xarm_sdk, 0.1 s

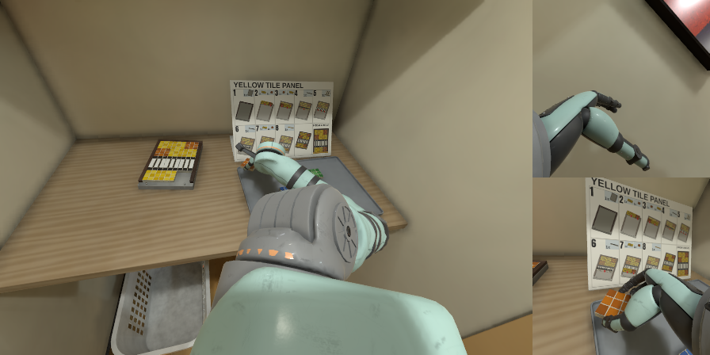R 196 -679 912, 54 -17 -82, -25 -97 4, 29, tips 13 11 105, 13 68 106, 5 38 53. L 347 285 990, 79 -59 17, -55 -80 -25, 81, tips 13 10 103, 18 -89 104, 3 -89 105. Base. Head -78 41. Camera 58 -84 1402, 9 -74 -67, -97 -21 10
right.set_servo_cartesian([195.6, -678.7, 912.2, 177.1, -34.6, -12.6])
right.set_gripper_position(309)
right.move_thumb(13.1, 10.9, 104.6)
right.move_index(13.1, 67.8, 105.6)
right.move_middle(5.1, 37.9, 52.7)
left.set_servo_cartesian([346.9, 285.3, 990.1, -55.8, -72.2, -160.0])
left.set_gripper_position(850)
left.move_thumb(12.7, 10.3, 103.3)
left.move_index(17.8, -89.0, 104.3)
left.move_middle(3.4, -89.5, 105.3)
base.move(0.0, 0.0, 0.0)
head.move(-77.9, 41.0)

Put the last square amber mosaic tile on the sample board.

right.set_servo_cartesian([243.0, -658.6, 912.4, 177.8, -33.9, -5.6])
right.set_gripper_position(152)
right.move_thumb(13.9, 24.1, 102.9)
right.move_index(14.1, 54.1, 103.7)
right.move_middle(5.1, 37.4, 53.4)
left.set_servo_cartesian([347.2, 285.3, 990.1, -55.7, -72.3, -160.2])
